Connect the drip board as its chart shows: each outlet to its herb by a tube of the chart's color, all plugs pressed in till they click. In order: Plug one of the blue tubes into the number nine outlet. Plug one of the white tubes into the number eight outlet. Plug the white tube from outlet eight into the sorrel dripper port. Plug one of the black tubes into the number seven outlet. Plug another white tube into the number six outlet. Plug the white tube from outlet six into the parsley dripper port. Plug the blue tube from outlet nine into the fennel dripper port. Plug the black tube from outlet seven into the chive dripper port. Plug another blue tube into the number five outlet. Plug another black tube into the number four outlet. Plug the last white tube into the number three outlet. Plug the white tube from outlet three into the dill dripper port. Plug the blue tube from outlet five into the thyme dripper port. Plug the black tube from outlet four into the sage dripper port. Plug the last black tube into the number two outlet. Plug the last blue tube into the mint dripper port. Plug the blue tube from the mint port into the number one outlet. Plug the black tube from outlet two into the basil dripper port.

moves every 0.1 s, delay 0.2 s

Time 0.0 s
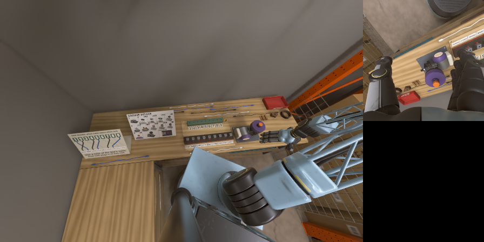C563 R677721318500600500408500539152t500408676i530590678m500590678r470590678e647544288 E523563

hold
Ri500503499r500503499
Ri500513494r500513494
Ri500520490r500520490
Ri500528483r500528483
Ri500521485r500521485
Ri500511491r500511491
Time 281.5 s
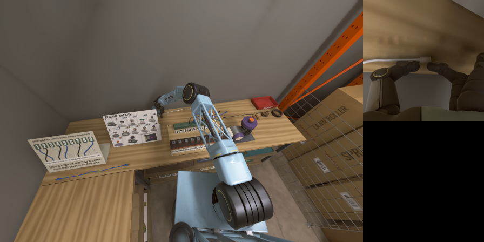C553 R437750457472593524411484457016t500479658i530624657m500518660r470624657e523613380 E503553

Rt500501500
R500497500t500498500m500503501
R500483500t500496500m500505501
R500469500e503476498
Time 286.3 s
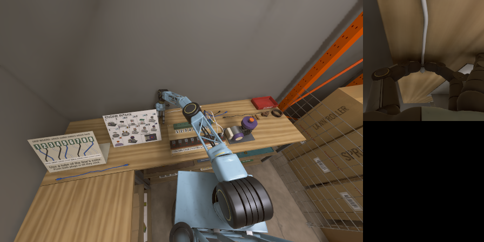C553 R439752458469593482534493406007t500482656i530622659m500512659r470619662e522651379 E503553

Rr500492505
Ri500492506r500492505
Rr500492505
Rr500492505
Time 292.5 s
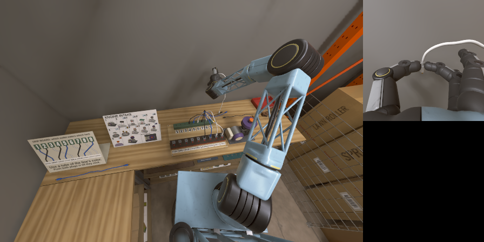C553 R579648486530511595545586476006t500483658i530593677m500512661r470593677e599555353 E503553

hold
hold
hold
hold
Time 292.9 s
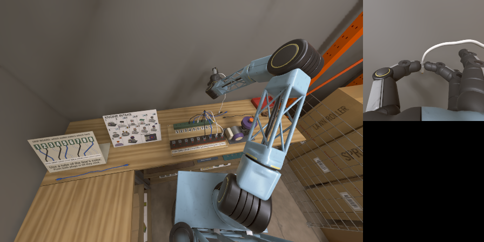C553 R579648486530511595545586476006t500483658i530594677m500512661r470593677e599555353 E503553

hold
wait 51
R499499501500499500500
R497499502500498500500
R496499503500496500500
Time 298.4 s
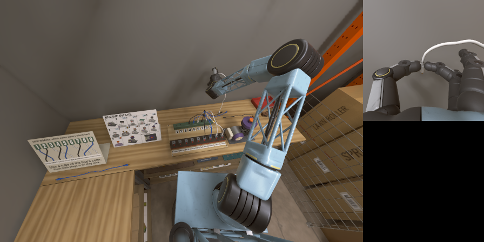C553 R579648486530511595545586476006t500483658i530594677m500512661r470593677e599555353 E503553

R495498503500495500500
R494497504500494500500t500509494i500501499m500485491r500501499
R492498506500493499500t500508495m500486492
R492498506500493499500t500509494m500485491
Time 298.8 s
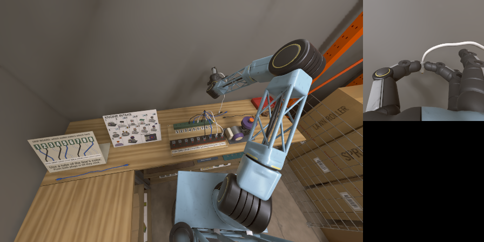C553 R577647487524511596546586479006t500483658i530594677m500512661r470593677e600555352 E503553

R493498506500492500500t500508495m500486492
R493497505500493500500t500510494m500484490
R494498504500494500500m500485491
R495499503500495500500t500509495m500486492r500500501
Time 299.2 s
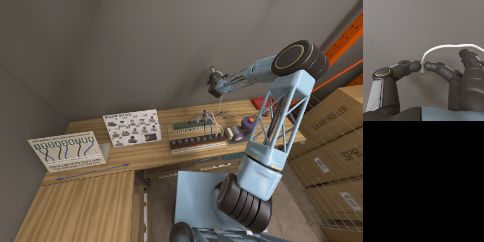C553 R574646490514511598548586484006t500483658i530594676m500512661r470594676e602555352 E503553

R498499502500497500500m500485491
hold
Rm500486492
hold
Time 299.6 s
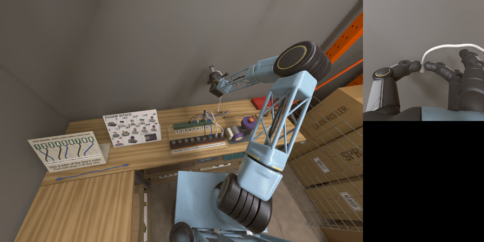C553 R572646491509511599549586486006t500483658i530594676m500512661r470595677e604556351 E503553

hold
hold
hold
hold
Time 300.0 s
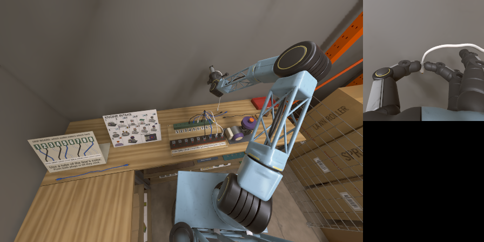C553 R572646491509511599549586486006t500483658i530594676m500512661r470594677e604556351 E503553

hold
hold
hold
hold
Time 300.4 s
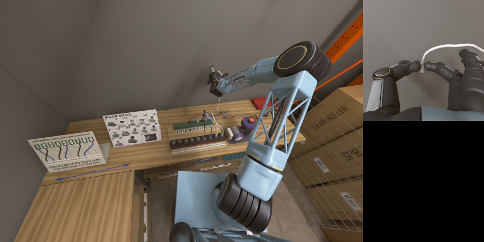C553 R572646491509511599549586486006t500483658i530594676m500512661r470594677e604556351 E503553

hold
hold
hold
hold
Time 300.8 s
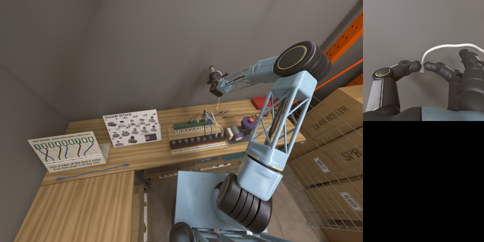C553 R572646491509511599549586486006t500483658i530594676m500512661r470594677e604556351 E503553

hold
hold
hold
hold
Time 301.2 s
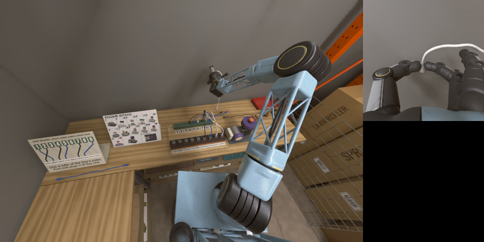C553 R572646491509511599549586486006t500483658i530594676m500512661r470594677e604556351 E503553

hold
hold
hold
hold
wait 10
